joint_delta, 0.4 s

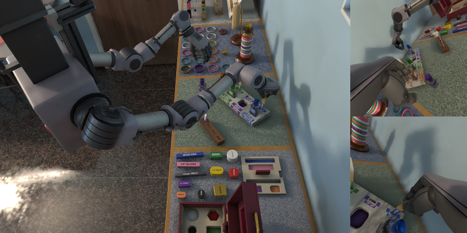R joints 50 -5 49 -9 -58 9, 750 -232 119, 6 0 -100, 99 -9 6, 0, tips 15 37 125, 21 50 126, 5 53 125, -12 43 56, -28 40 50. L joints 54 -3 57 38 -95 -64, 667 125 163, 2 -8 -100, -25 96 -9, 38, tips 15 -20 125, 23 -73 126, 5 -73 125, -13 -73 122, -34 -74 110. Torso joints 461. Base. Camera -32 -766 1083, 31 56 -77, 80 -59 -11

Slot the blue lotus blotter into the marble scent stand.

R500500499500501500517t500493499i501513498m500508500r500497506l501497505 L500500500500500500501t500500500i500500500m500499500l500500500 B500500500
